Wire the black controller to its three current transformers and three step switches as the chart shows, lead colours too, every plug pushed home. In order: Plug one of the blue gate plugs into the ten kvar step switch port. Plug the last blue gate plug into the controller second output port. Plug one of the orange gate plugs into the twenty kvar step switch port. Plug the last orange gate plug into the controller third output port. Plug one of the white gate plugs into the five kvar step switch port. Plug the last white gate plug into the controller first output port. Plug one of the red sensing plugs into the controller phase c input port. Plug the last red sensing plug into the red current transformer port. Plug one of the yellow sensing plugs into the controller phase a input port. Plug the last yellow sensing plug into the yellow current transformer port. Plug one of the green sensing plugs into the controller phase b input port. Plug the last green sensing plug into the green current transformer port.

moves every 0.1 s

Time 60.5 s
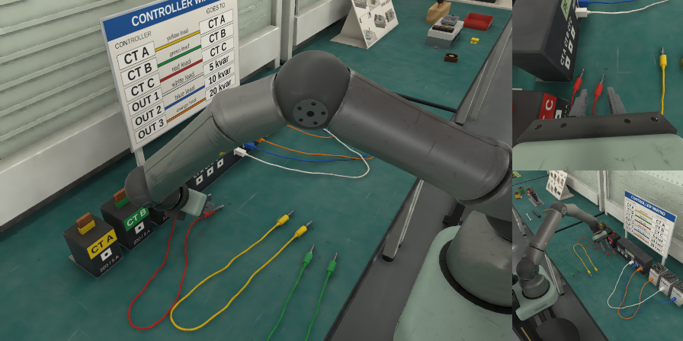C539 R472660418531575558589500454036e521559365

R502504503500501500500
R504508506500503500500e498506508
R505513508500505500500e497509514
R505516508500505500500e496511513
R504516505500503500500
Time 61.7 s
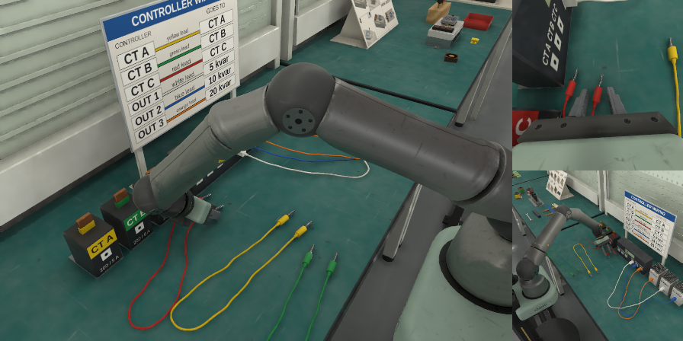C539 R474670422535575556585500448036e519565370

R500500500500500500464
hold
hold
hold
R500500500
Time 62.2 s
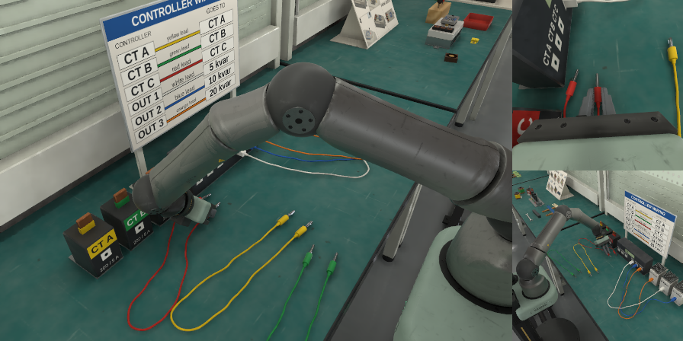C539 R474669422535575556585500448013e519565370

R501491500500499500500
R503480502500496500500
R508472507500488500500
R512471512500480500500
R515475515500475500500
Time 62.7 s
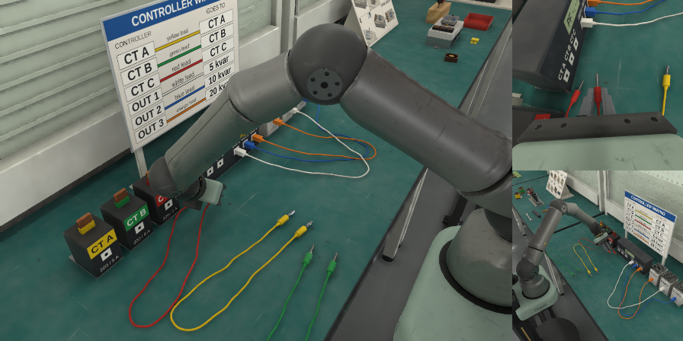C539 R478657426521575562595500468013e525552369

R516481516500472500500
R517486516500471500500
R517490516500472500500
R517493516501472500500
R515495515501472500500e512487483
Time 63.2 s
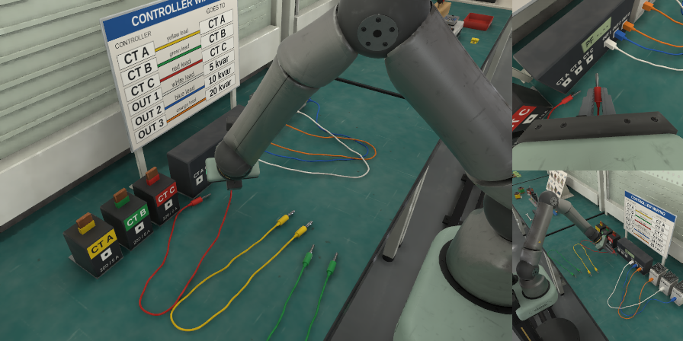C539 R487651435485575565597500523013e539535366

R513498511500478500500
R511501508499484499500
R509501509499486499500e517489531
R508501509500485500500e524487547
R507502511500482501500
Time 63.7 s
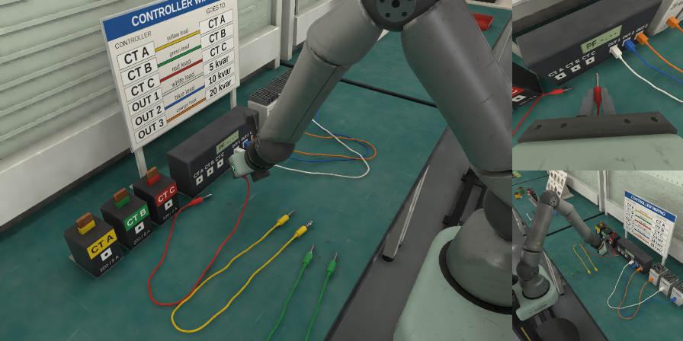C539 R493652440466576556585499552013e546530374

R507504511500478501500
R504508514500476501500
R499514515500476500500
R492516516500480500500e524517557
R485512516500488501500e516518544
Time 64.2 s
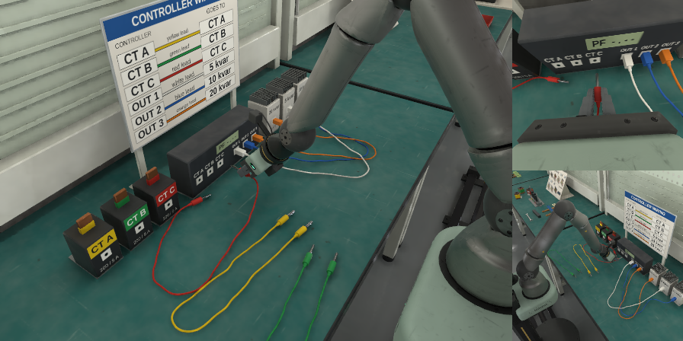C539 R493658448448576539559499581013e560532404

R484507514500494501500e506515526
R488504507e502509513
R495501504e501504506
Re500501502
hold
hold
